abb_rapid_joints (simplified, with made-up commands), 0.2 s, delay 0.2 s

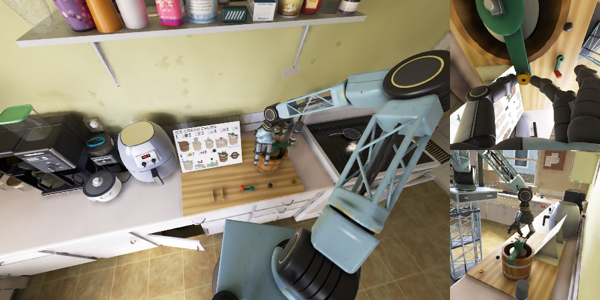R joints 33 53 51 112 -48 41 -147, 649 99 221, -6 16 -99, -98 -19 3, 23, tips 0 -27 176, 30 102 172, 0 19 178, -30 102 173. Torso joints 744. Camera 14 213 1027, 60 8 -80, 13 -99 0
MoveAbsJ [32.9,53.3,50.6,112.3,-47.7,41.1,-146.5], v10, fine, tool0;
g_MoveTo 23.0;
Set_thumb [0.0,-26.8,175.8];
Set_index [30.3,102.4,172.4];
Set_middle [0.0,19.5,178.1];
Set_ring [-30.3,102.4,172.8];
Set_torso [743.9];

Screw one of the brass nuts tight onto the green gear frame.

MoveAbsJ [25.7,46.9,41.3,114.9,-44.0,32.9,-118.3], v200, fine, tool0;
g_MoveTo 7.8;
Set_thumb [0.0,-19.0,173.9];
Set_index [30.3,95.4,175.4];
Set_middle [0.0,6.6,174.1];
Set_ring [-30.3,95.2,176.5];
